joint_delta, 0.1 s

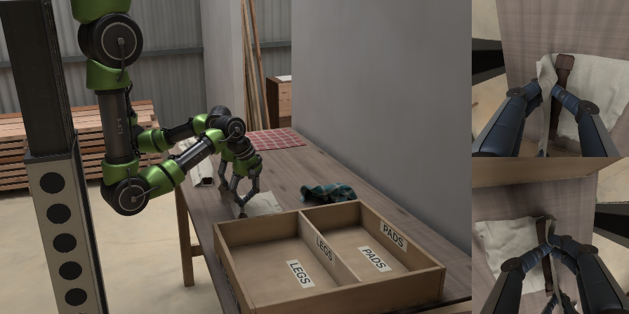R joints -20 -8 122 -11 -86 -160, 404 -118 93, -19 0 -98, -98 4 19, 0, tips 0 -5 145, 12 5 147, -12 5 147. L joints -30 -4 114 -13 -86 -153, 403 48 76, -21 1 -98, 98 -2 -21, 0, tips 0 7 146, 12 -3 148, -12 -5 148. Torso joints 709. Base. Camera 96 -1283 685, 23 91 -35, 96 -26 -4

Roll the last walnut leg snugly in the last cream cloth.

R523560440532436478500t500506498i500496498m500493497 L530549447539450472500t500490496i500508496m500508496 B500500500
